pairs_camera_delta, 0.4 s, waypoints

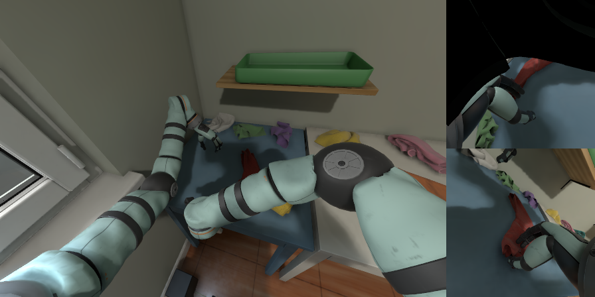R 28 194 532, 11 59 80, 67 -64 37, 29, tips 13 20 104, 18 62 105, 3 62 105. L -52 1 618, 8 73 68, -95 -14 26, 40, tips 13 -13 104, 18 -65 105, 4 -66 105. Base. Head 17 29. Camera 1260, -8 -73 -68

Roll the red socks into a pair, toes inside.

R: position x=+1 y=+2 z=+3 rotation rx=+0.4 ry=+0.3 rz=-0.4 grip=-29 thumb thumb_x=+3 thumb_y=+31 thumb_z=-12 index index_x=-1 index_y=-22 index_z=-7 middle middle_x=+0 middle_y=-12 middle_z=-4 | L: position x=+0 y=+0 z=+0 grip=-1 thumb thumb_x=+0 thumb_y=+0 thumb_z=+0 index index_x=+0 index_y=+1 index_z=+0 middle middle_x=+0 middle_y=+0 middle_z=+0
